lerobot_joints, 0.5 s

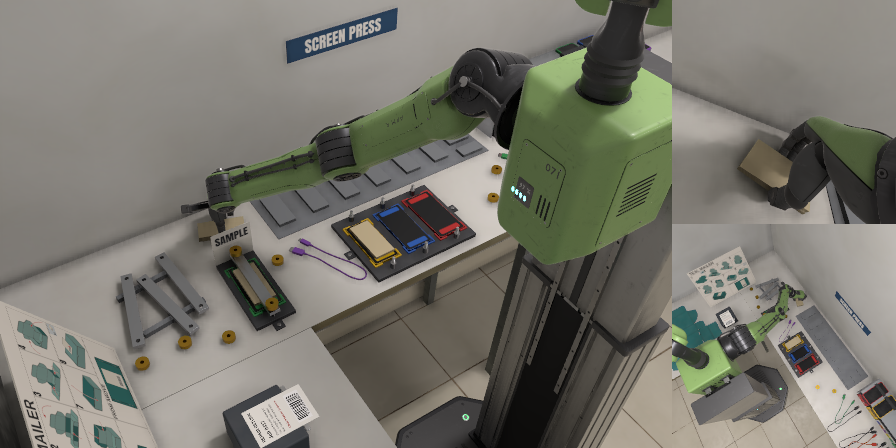R joints 23 41 31 -58 90, 367 -663 19, 1 0 -100, -30 -95 0, 46, tips 15 16 124, 23 78 126, 6 78 125, -10 40 61. Torso joints 835. Base. Camera 710 445 1128, -36 -61 -70, -86 52 -1
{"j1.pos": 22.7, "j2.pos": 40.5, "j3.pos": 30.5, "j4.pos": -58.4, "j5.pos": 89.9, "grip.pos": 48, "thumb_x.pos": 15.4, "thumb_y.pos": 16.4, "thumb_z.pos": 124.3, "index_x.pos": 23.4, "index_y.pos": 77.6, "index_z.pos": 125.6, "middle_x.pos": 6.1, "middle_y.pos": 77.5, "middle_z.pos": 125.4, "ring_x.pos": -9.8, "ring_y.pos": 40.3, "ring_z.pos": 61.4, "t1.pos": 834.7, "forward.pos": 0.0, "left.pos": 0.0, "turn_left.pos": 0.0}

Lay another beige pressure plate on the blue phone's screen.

{"j1.pos": 22.3, "j2.pos": 40.6, "j3.pos": 31.4, "j4.pos": -58.9, "j5.pos": 90.1, "grip.pos": 32, "thumb_x.pos": 16.2, "thumb_y.pos": 26.1, "thumb_z.pos": 123.1, "index_x.pos": 22.9, "index_y.pos": 71.9, "index_z.pos": 125.2, "middle_x.pos": 6.1, "middle_y.pos": 71.9, "middle_z.pos": 124.4, "ring_x.pos": -9.8, "ring_y.pos": 41.3, "ring_z.pos": 57.0, "t1.pos": 862.7, "forward.pos": 0.0, "left.pos": 0.0, "turn_left.pos": 0.0}
